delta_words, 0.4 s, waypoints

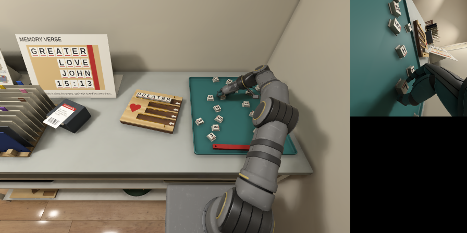R 248 611 607, -7 89 44, -99 0 -16, 22, tips 13 16 105, 13 64 106, 5 37 62. Base. Head 0 53. Camera 633, 0 80 61, 100 0 0

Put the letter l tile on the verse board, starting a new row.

R right 1 down 1 tipaway 0 close 12t500507500i500489500m500500500 B500500500
